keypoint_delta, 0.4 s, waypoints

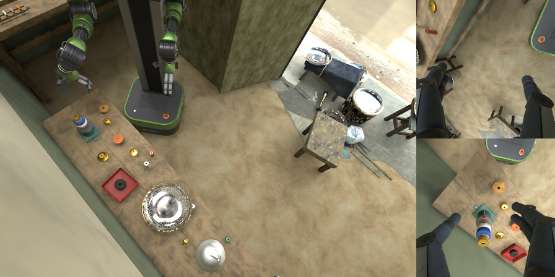R -549 1000 677, 0 100 -1, 99 0 13, 89, tips 0 -54 145, 12 53 146, -12 53 147. L -115 1068 777, -2 90 -43, 4 43 90, 126, tips 0 75 145, 12 -74 147, -12 -74 147. Base. Camera 1226, 8 91 40, 100 -9 0

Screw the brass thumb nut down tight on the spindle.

R500499513497500498505499505t500500500i500500500m500500500 L500500499500500501500501501 B500500500
